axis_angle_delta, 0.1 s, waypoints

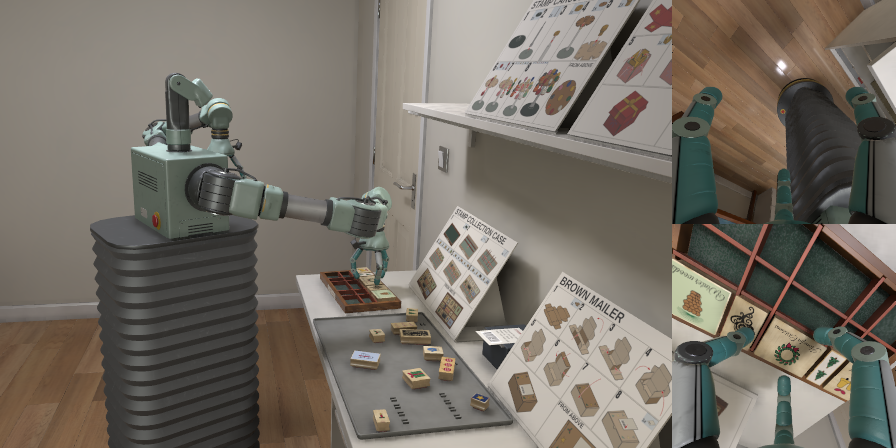R 562 -189 871, -6 -3 -100, 34 94 -5, 76, tips 0 -46 146, 40 23 147, -40 23 147. L 303 331 1114, 0 -1 -100, 76 -65 0, 142, tips 0 82 147, 71 -41 147, -71 -41 147. Base. Camera -599 -1587 1507, 57 78 -25, 81 -58 2

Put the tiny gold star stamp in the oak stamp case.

right position: -0.2 -0.3 4.6; rotation: -0.10 -1.00 0.00 0.5; gripper: 7.7; index: 0.0 0.0 0.0; middle: 0.0 0.0 0.0
left position: 0.0 0.0 0.0; rotation: 0.48 0.34 -0.81 0.7
base: 0.0 0.0 0.0
